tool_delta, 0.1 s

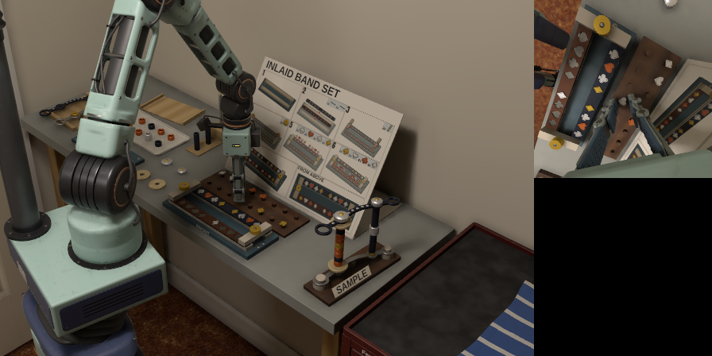R -66 1052 1501, 1 100 0, 4 0 100, 25. Base. Camera 1093, 0 56 83, 100 0 0

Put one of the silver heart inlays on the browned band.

R501500504 B500500500
